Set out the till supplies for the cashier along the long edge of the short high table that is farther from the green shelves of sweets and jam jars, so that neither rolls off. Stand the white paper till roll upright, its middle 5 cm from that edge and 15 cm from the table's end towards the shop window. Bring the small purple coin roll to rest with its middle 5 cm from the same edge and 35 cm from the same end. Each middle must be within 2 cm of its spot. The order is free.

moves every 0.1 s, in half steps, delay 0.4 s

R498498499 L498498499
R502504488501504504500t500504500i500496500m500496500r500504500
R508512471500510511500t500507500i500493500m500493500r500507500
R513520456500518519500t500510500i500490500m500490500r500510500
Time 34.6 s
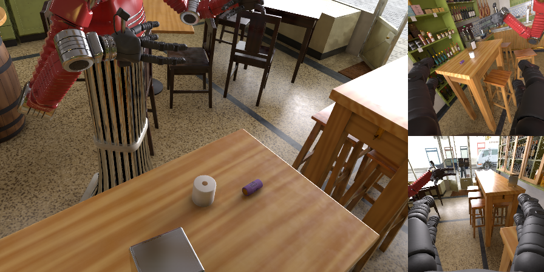C540 R484584447583507555555503416126t518426647i518574647m482574647r482426647e388639447 L548592551468507405411531532126t518574647i518426647m482426647r482574647e498624633

R517524446500522523500t500510500i500490500m500490500r500510500
R518526443499524527500t500509500i500490500m500490500r500510500
R518526443499526527500t500507500i500490500m500490500r500511500
R516526442499526527500t500505500i500489500m500489500r500511500
R518526443499526527500t500505500i500490500m500490500r500509500
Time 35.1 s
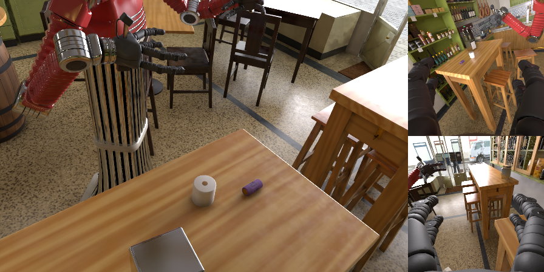C540 R487588440587516547546508412114t518435647i518565647m482565647r482435647e387637444 L548592551468507405411531532126t518574647i518426647m482426647r482574647e498624633

R519528441499526527500t500506500i500496500m500496500r500504500
R518528443499526527500t500507500i500497500m500497500r500503500
R518526443499526527500t500501500i500493500m500493500r500507500
R521526441499526527500t500510500i500477498m500477498r500523498
R520526443500526525500t500499500i500500499m500500499r500500499
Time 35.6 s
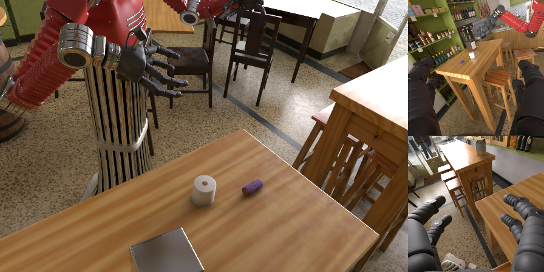C540 R492597423588539526521516404088t518446647i518550647m482550647r482450647e383628434 L548592551468507405411531532126t518574647i518426647m482426647r482574647e498624633

R518526443499526527500t500502500i500506500m500506500r500494500
R520526443499526527500
R520526443499526527500
R520530443499526527500
R521532446500524525500
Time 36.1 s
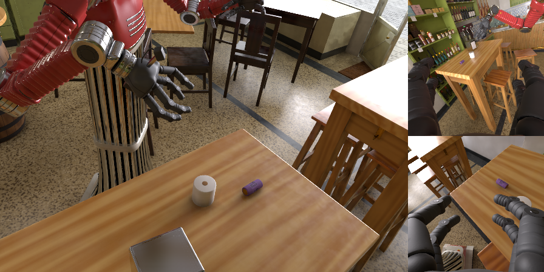C540 R498606407579561505493518402069t518453647i518539646m482539646r482461646e385617423 L548592551468507405411531532126t518574647i518426647m482426647r482574647e498624633

R522534448499526527500
R524536451499526527500
R523538457498524525500
R523540466498522523500
R519538475500518519500
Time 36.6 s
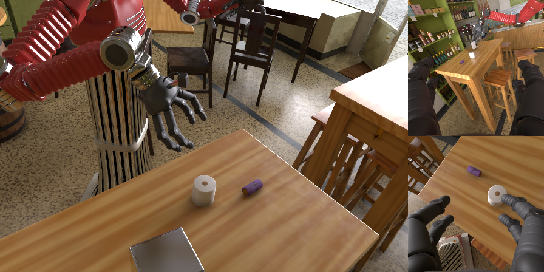C540 R503615391561579488466512407078t518453647i518547647m482547647r482453647e393603411 L548592551468507405411531532126t518574647i518426647m482426647r482574647e498624633

R517534483499514515500
R510524491499510510500
hold
R497500501
L497496501
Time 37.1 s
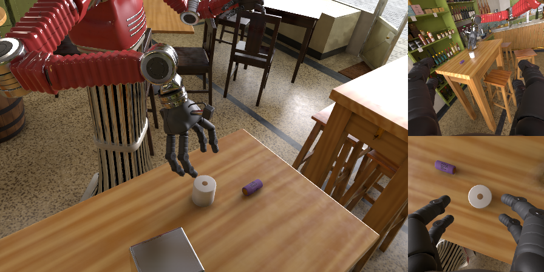C540 R509627381538590478446502416078t518453647i518547647m482547647r482453647e404586402 L548592551468507405411531532126t518574647i518426647m482426647r482574647e498624633

hold
hold
hold
R497494501
hold
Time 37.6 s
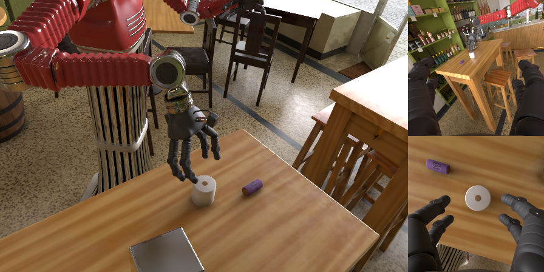C540 R510629380535591476444500417078t518453647i518547647m482547647r482453647e408581400 L548592551468507405411531532126t518574647i518426647m482426647r482574647e498624633

hold
R498502499
R499526496t500503500i500497500m500497500r500503500e498494499
R501552490t500504500i500494500m500494500r500506500
R509560486t500512498i500482498m500482498r500518498
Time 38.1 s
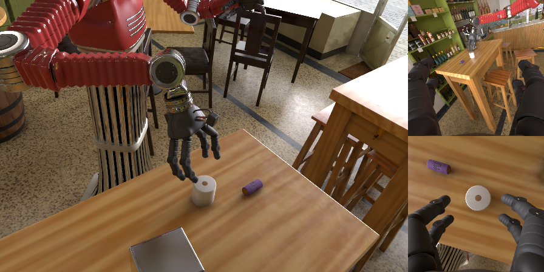C540 R510629380535590476444500417078t518453647i518547647m482547647r482453647e408582400 L548592551468507405411531532126t518574647i518426647m482426647r482574647e498624633

R515558486t500501500i500499500m500499500r500501500
R517550487i500503500m500503500r500497500
R512536489
R506516496
R500504500
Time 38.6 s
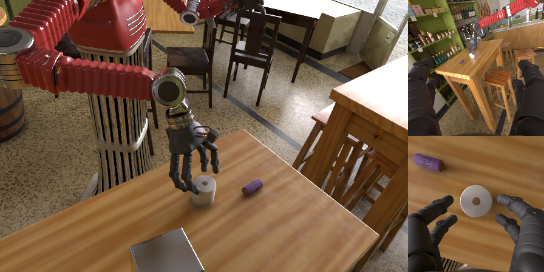C540 R511640378535591476444500417060t518460646i518537646m482537646r482463646e409579400 L548592551468507405411531532126t518574647i518426647m482426647r482574647e498624633

hold
hold
Rt500501499i500498500m500498500r500502500
Rt500504499i500495500m500495500r500505500
Rt500505500
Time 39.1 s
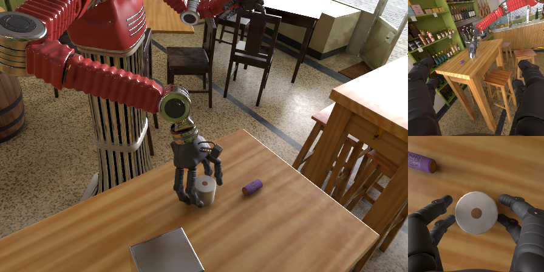C540 R514647376535591476444500417071t518456647i518543647m482543647r482457647e415571398 L548592551468507405411531532126t518574647i518426647m482426647r482574647e498624633

Rt500505500i500495500m500495500r500505500
Rt500505500i500495500m500495500r500505500
Rt500505500i500495500m500495500r500505500
Rt500505500i500495500m500495500r500505500
Rt500505500i500495500m500495500r500505500
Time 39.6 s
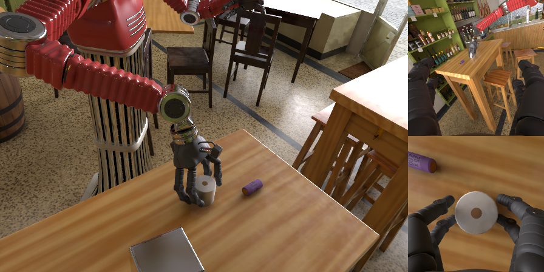C540 R514647376535591476444500417063t518460647i518539647m482539647r482461647e415571398 L548592551468507405411531532126t518574647i518426647m482426647r482574647e498624633

Rt500505500i500495500m500495500r500505500
Rt500505500i500495500m500495500r500505500
Rt500505500i500495500m500495500r500505500
Rt500505500i500495500m500499500r500505500
Rt500501500i500499500m500498500r500501500
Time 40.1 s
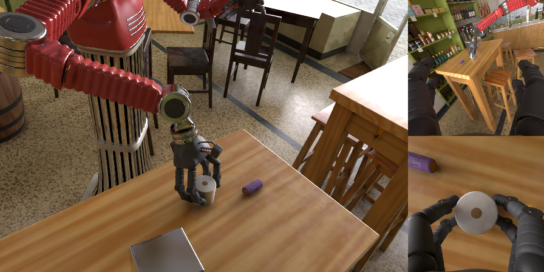C540 R514647376535591476444500417049t518468647i518533647m482533647r482467647e415571398 L548592551468507405411531532126t518574647i518426647m482426647r482574647e498624633

Rt500505499i500491498m500490498r500509498
Rt500511497i500483495m500482495r500517495
Rt500514495i500478493m500478493r500522493
R497494501i500480494
R499476504t500513496m500480494
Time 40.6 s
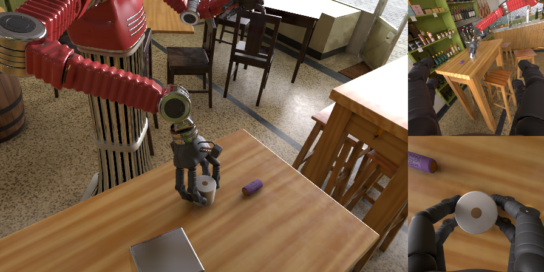C540 R514647376535591476444500417041t518472647i518529647m482531647r482470647e415571398 L548592551468507405411531532126t518574647i518426647m482426647r482574647e498624633

R502458511r500520494
R510456537
R517468565500498500500
R523480584
R525492591500498500500
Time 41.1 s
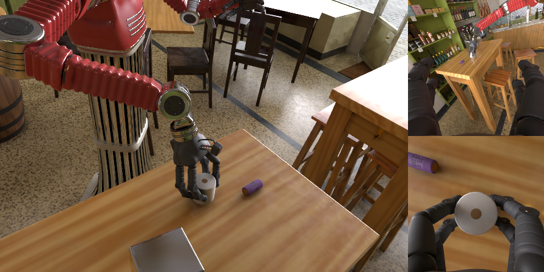C540 R514644376535590476444500417038t519473646i518527646m482528646r482472646e414572399 L548592551468507405411531532126t518574647i518426647m482426647r482574647e498624633

R523498591e551432501
R523498591502498501500e559436506
R524498589e566444511
R524500583503496499500
R517514567
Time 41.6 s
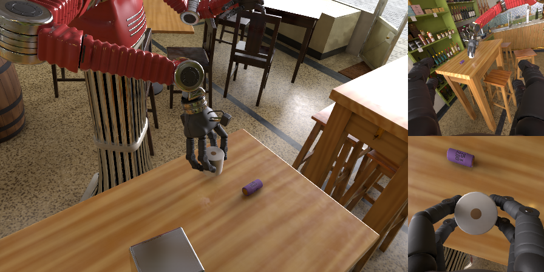C540 R520639396535590476445499417038t519473646i518527646m482528646r482472646e419564398 L548592551468507405411531532126t518574647i518426647m482426647r482574647e498624633

R511526548
R505530527500500500500
R500528511
R499518502
R498506499
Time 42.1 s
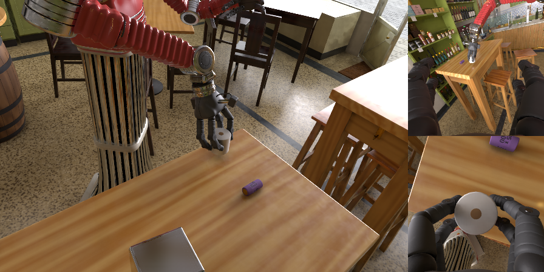C540 R525642417536591477446500416038t519473646i518527646m482528646r482472646e436550401 L548592551468507405411531532126t518574647i518426647m482426647r482574647e498624633

R498500499
hold
hold
Rt500509498i500485496m500485496r500515496
Rt500503499i500495499m500495499r500505499
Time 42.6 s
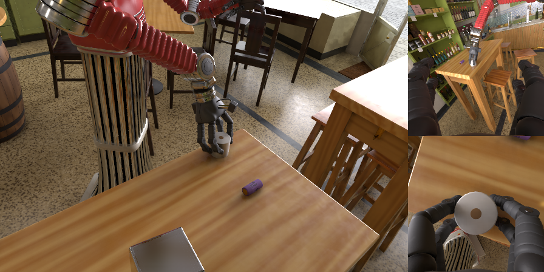C540 R526647420536591477446500416038t519473646i518527646m482528646r482472646e443549403 L548592551468507405411531532126t518574647i518426647m482426647r482574647e498624633

Rt500499500i500501500m500501500r500499500
hold
Ri500501500m500501500
Rt500499500m500501500r500499500
Rt500497500i500503500m500503500r500497500
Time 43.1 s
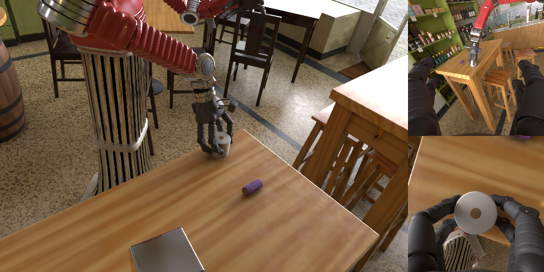C540 R526647420536591477447500416039t519472646i518528646m482529646r482471646e443549403 L548592551468507405411531532126t518574647i518426647m482426647r482574647e498624633

Rt500493500i500508500m500507500r500493500
Rt500489500i500512500m500510500r500490500
Rt500489500i500511500m500510500r500490500
Rm500506500
Ri500503500r500497500
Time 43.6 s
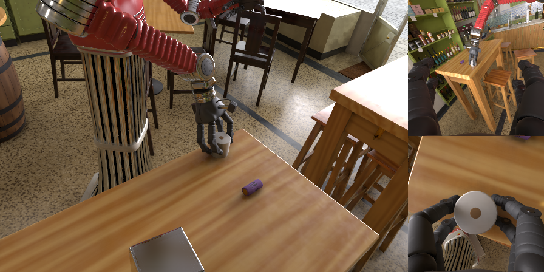C540 R526647420536591477446500416045t519469646i518530646m482532646r482468646e443549403 L548592551468507405411531532126t518574647i518426647m482426647r482574647e498624633

hold
hold
R487470506t499498500i500503500m500503500r500497500
R479442512
R484428497501508498500
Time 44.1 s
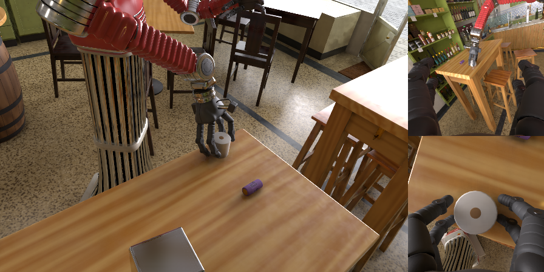C540 R526647420536591477446500416068t519458646i518542646m482542646r482458646e442549403 L548592551468507405411531532126t518574647i518426647m482426647r482574647e498624633

R500428475498516499500
R527454446498520499500
R552486425498520499500
R562498414496520499500
R560500413497520497500
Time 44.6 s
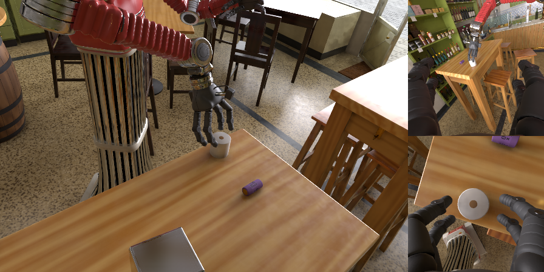C540 R523636419536590476443501418073t518456646i518545647m482544646r482455646e435549401 L547592551468507405411531532126t518574647i518426647m482426647r482574647e498624633

R554502419497518497500e554502515
R545506431497516497500
R536516447499514497500
R525524464499510497500e541502516
R513518481
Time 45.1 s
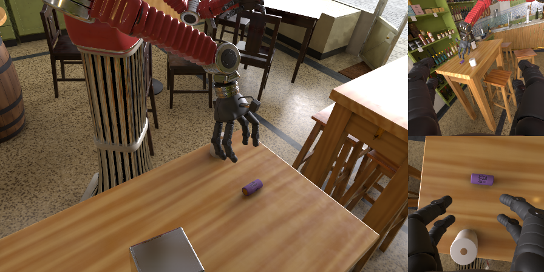C540 R538633398531589468429500430073t518456646i518545646m482544646r482455646e445544405 L548592551468507405411531532126t518574647i518426647m482426647r482574647e498624633

hold
hold
hold
hold
hold
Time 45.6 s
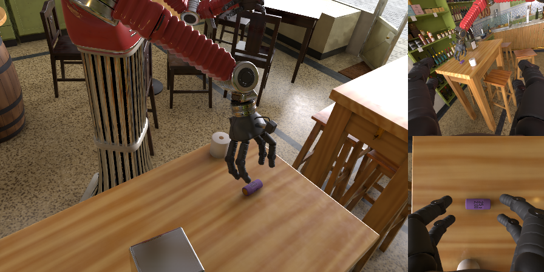C540 R546637387529589464423500437073t518456646i518545646m482544646r482455646e456545409 L548592551468507405411531532126t518574647i518426647m482426647r482574647e498624633

R504516489t500502500i500498500m500498500r500502500e514500507
R507534479500496500500t500506500i500492500m500492500r500508500e530504512
R510542478t500502500i500499500m500498500r500502500e532516511
R513540481i500499500e531516513
R509530486i500502500e531512513
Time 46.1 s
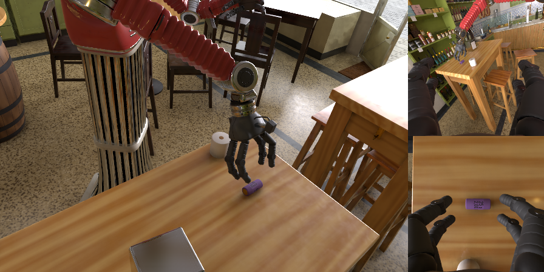C540 R546638387530588464423500436073t518456646i518545646m482544646r482455646e456545409 L548592551468507405411531532126t518574647i518426647m482426647r482574647e498624633

R505518491e521504512
R501510496
hold
hold
hold
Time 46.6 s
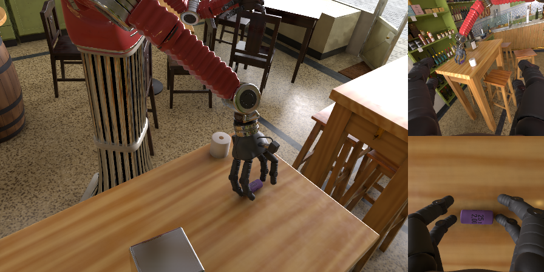C540 R549648382530589465424500435067t518458646i518542647m482542646r482458646e464548412 L548592551468507405411531532126t518574647i518426647m482426647r482574647e498624633

Rt500504500i500496500m500496500r500504500
Rt500507500i500493500m500493500r500507500
Rt500510500i500490500m500489500r500510500
Rt500511500i500489500m500488500r500512500
Rt500511500i500488500m500488500r500512500
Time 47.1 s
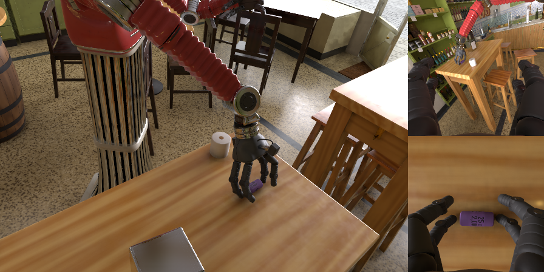C540 R549649382530589465424500435068t518458646i518542647m482542646r482458646e466548413 L548592551468507405411531532126t518574647i518426647m482426647r482574647e498624633

Rt500501500i500497500m500497500r500503500
R498500499t500507497i500487496m500484496r500515496
Rt500516494i500475490m500469490r500530490
Rt500524491i500466485m500459484r500540484
Rt500517493i500476488
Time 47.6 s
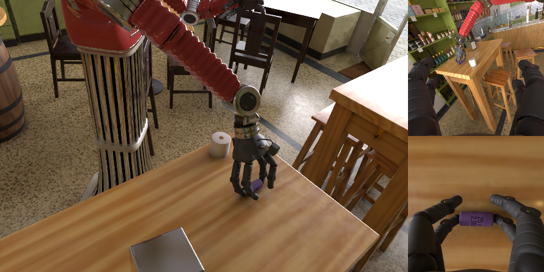C540 R549649382530588465424500435039t518473646i518528647m482534647r482467647e466548413 L548592551468507405411531532126t518574647i518426647m482426647r482574647e498624633

Rt500505498i500493498m500464487r500536487
Rt500485507i500523511m500491501r500508501
R496486501500498500500m500490501r500509501
R493466502500496500500m500488500r500511500
R485452501500488500500m500486499r500514499
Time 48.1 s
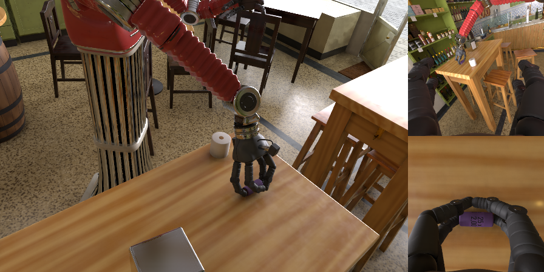C540 R549649382530589465424500435000t518490640i518502636m482533646r482468646e466548413 L548592551468507405411531532126t518574647i518426647m482426647r482574647e498624633

R470454502499476502500i500503500m500484497r500516497
R458468504501468503500m500483497r500517497
R456480506501466503500m500481496r500519496
R454490505501466504500m500479495r500520495
R453494507501466504500m500478495r500522495
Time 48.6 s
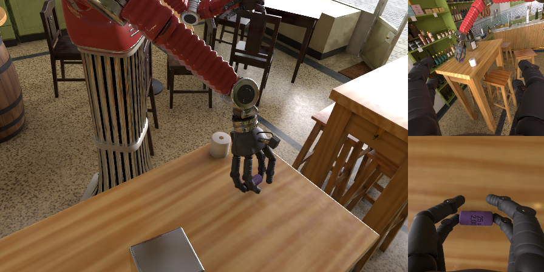C540 R547642382532589467429499430032t518476647i518524647m482533649r482467649e461545411 L548592551468507405411531532126t518574647i518426647m482426647r482574647e498624633

R453496507501466504500m500477494r500523494
R453496507501466503500m500475493r500525493
R451498506501464503500m500474492r500526492
R451498506501464504500m500473491r500527492
R454496505501466504500m500471491r500529491
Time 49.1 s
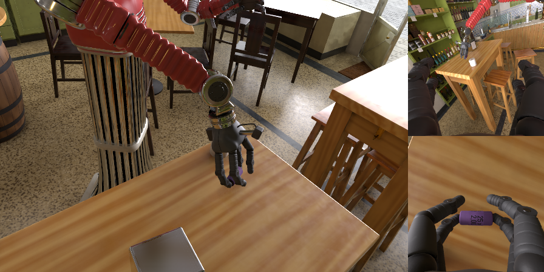C540 R535639384538590479455498411033t518476647i518525647m482533649r482467648e442546404 L548592551468507405411531532126t518574647i518426647m482426647r482574647e498624633

R455496508499466504500m500470490r500530490
R452498509499464504500m500469489r500531489e428630500
R453498507501464504500m500468489r500533489e445622511
R448500503501466504500m500467488r500534488e456594516
R454496505501466504500m500465487r500535487
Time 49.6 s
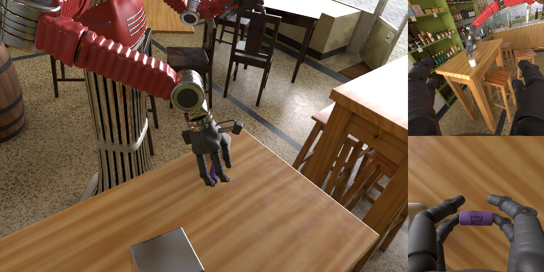C540 R522639385540591492487497401033t518476647i518525647m482532648r482467648e423558399 L548592551468507405411531532126t518574647i518426647m482426647r482574647e498624633

R454496505501466504500m500464486r500536486
R452496504501464504500m500463485r500537485
R451496506499464504500m500462485r500538485
R451496506499464504500m500461484r500539484
R455498508501466504500m500460483r500540483
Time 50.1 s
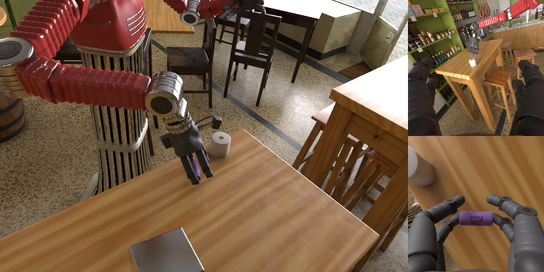C540 R510640388538592506520498402033t518476647i518525647m482532648r482468648e408586401 L548592551468507405411531532126t518574647i518426647m482426647r482574647e498624633

R456500506501468504500m500459483r500541483
R458510506501472504500r500542483
R458524506501480504500m500458482r500543482
R469532504499488502500m500457482
R484534503
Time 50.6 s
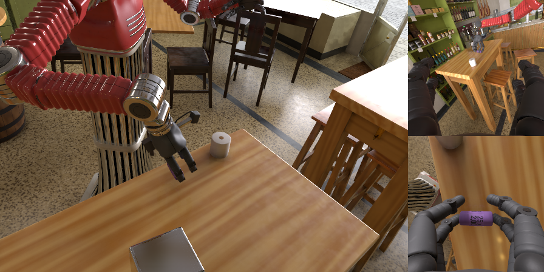C540 R497640390531593517551499414033t518476647i518525647m482532648r482468648e401593404 L548592551468507405411531532126t518574647i518426647m482426647r482574647e498624633

R493526502
R498514499
R500504500
hold
hold
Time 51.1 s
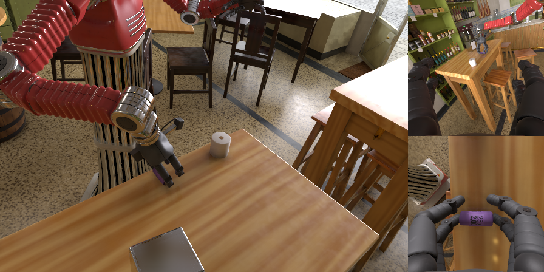C540 R490648391527594521562500422033t518476647i518525647m482532648r482468648e397597407 L548592551468507405411531532126t518574647i518426647m482426647r482574647e498624633

hold
Rt500495500i500505500m500461484r500539484
Rt500491500i500508500m500464485r500536485
R498500499500500500500t500489500i500511500m500468487r500532487
Rt500489500i500512500m500472489r500528489
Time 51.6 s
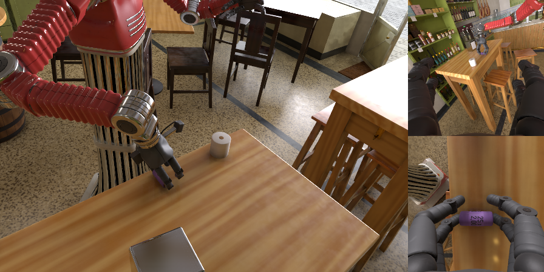C540 R490649391527594521562500421033t518476647i518525647m482532648r482468648e397598407 L548592551468507405411531532126t518574647i518426647m482426647r482574647e498624633

R500498500t500489500i500512500m500477491r500523491
Rm500479492r500521493
Rm500481493r500519494
Rm500483495r500517495
Rm500485496r500515496
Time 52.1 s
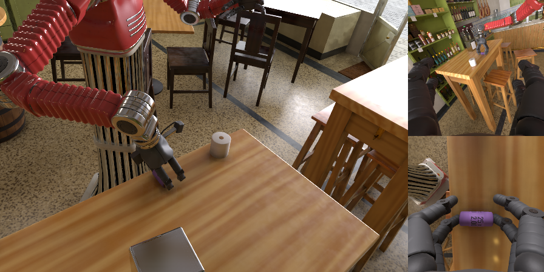C540 R490649391527594521562500422058t518463647i518537647m482533647r482468646e397598407 L548592551468507405411531532126t518574647i518426647m482426647r482574647e498624633

Rm500486497r500513497
Rm500488497r500511497
Rm500490498r500509498
Rm500492499r500508498
Rm500495499r500506499
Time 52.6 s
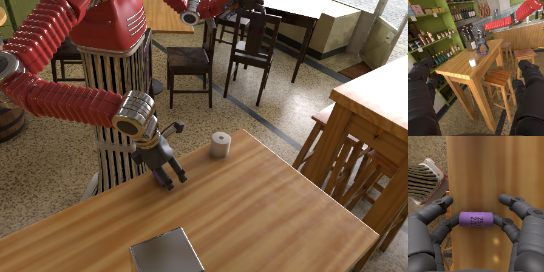C540 R490649391527594521562500421070t518457647i518543647m482533645r482467645e397598407 L548592551468507405411531532126t518574647i518426647m482426647r482574647e498624633

Rm500497500r500504499
Rm500498500r500502500
Rm500500501r500501500
Rm500501501r500499501
Rm500503501r500497501
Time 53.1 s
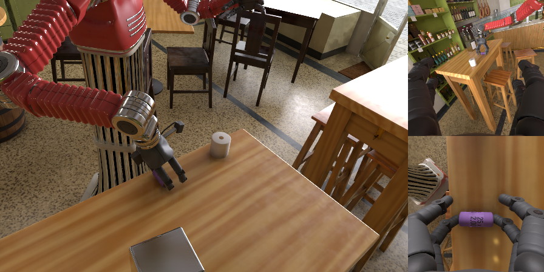C540 R490649391527594521562500421070t518457647i518543647m482534645r482466645e397598407 L548592551468507405411531532126t518574647i518426647m482426647r482574647e498624633

Rm500504500r500496501
Rm500506500r500493500
Rm500506500r500493500
Rm500505500
hold
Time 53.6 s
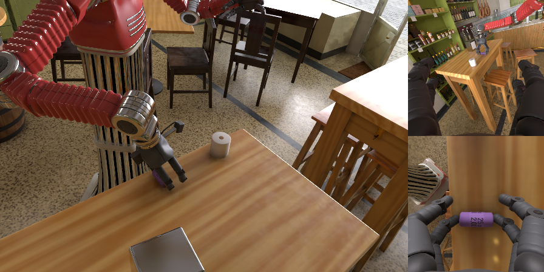C540 R490649391527594521562500421070t518457647i518543647m482536647r482464646e397598407 L548592551468507405411531532126t518574647i518426647m482426647r482574647e498624633

R494488498
R489470494
R484450490
R481434489
R474426495
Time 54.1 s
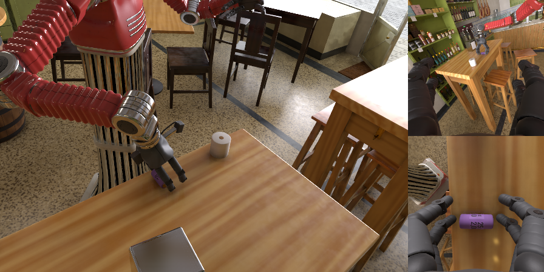C540 R490649391527594521562500421070t518457647i518543647m482543647r482457647e397598407 L548592551468507405411531532126t518574647i518426647m482426647r482574647e498624633

R468422508
R466428520
R467438527
R470448530e483498505
R476458527e480486502
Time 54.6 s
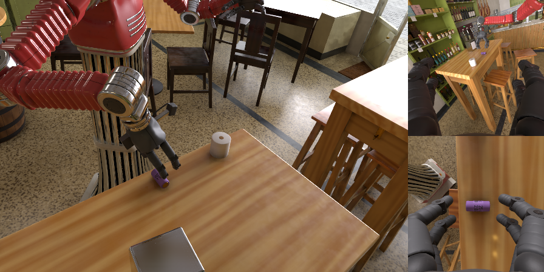C540 R484633389527594521562500421070t518457647i518543647m482543647r482457647e395597407 L548592551468507405411531532126t518574647i518426647m482426647r482574647e498624633

R483468519e485484499
Re494492500
R497496501
hold
hold
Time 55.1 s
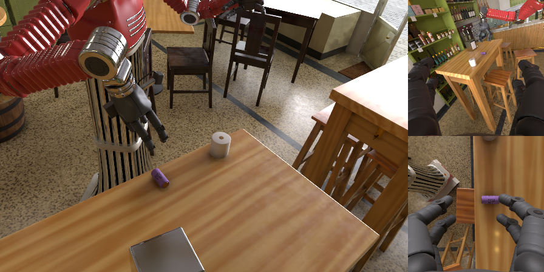C540 R477619396527594521562499421070t518457647i518543647m482543647r482457647e390597409 L548592551468507405411531532126t518574647i518426647m482426647r482574647e498624633

hold
hold
hold
hold
hold
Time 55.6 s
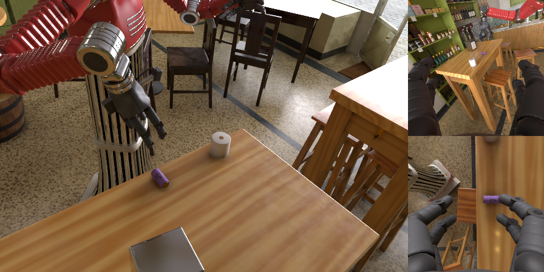C540 R476618396527594521562500421070t518457647i518543647m482543647r482457647e389596409 L548592551468507405411531532126t518574647i518426647m482426647r482574647e498624633

hold
hold
hold
hold
hold
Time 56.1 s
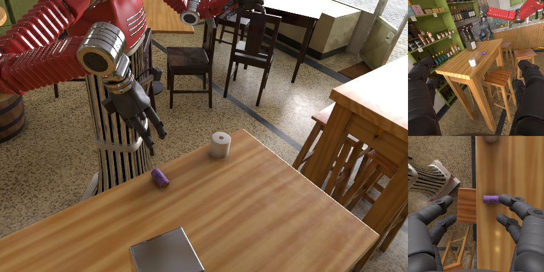C540 R476618396527594521562500421070t518457647i518543647m482543647r482457647e389595409 L548592551468507405411531532126t518574647i518426647m482426647r482574647e498624633

hold
hold
hold
hold
hold
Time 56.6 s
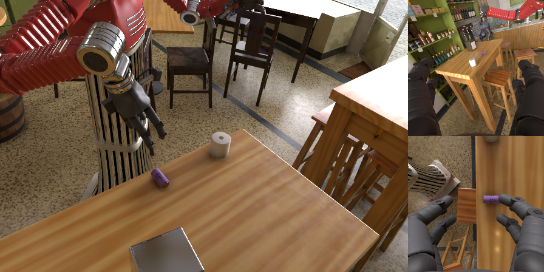C540 R476618396527594521562500421070t518457647i518543647m482543647r482457647e389595409 L548592551468507405411531532126t518574647i518426647m482426647r482574647e498624633

done
